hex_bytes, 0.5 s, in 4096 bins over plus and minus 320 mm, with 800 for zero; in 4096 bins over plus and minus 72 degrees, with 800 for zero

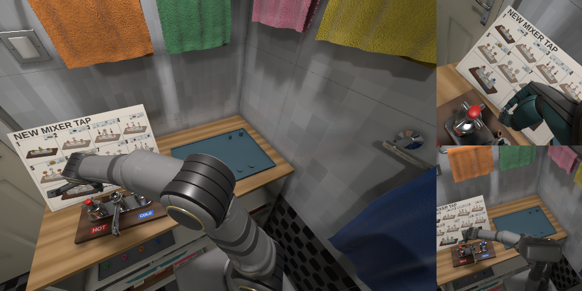R -388 496 321, -12 99 -8, -48 2 88, 2, tips 13 29 104, 13 50 105, 5 38 53. Base. Camera 623, 0 69 72, 100 0 0

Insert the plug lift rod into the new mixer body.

7E88107A18AE9FE74DFFF800800800800800800800800800800800800
